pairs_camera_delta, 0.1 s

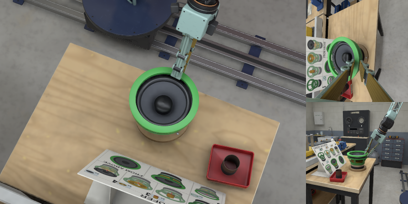R 84 -104 1621, -24 73 64, 41 -53 75, 20. Camera 1661, 0 -35 -94

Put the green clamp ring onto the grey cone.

position x=+0 y=+0 z=+4 rotation rx=-0.1 ry=-0.1 rz=+0.1 grip=-20
